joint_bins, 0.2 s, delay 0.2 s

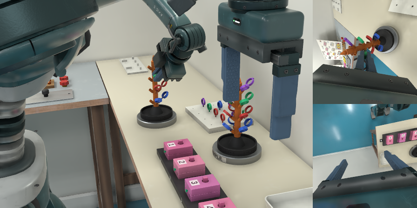R joints 1 102 14 126 -72 95 -142, 315 -362 324, 0 0 -100, 0 100 0, 110. L joints 98 34 -127 104 -94 105 73, 380 313 156, -23 72 -66, -3 -68 -73, 7. Torso joints 476. Base. Camera 88 -767 515, 24 90 -37, 96 -27 -5

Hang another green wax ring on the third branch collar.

128 128 128 128 128 128 128 255 128 128 128 128 128 128 128 0 128 128 128 128
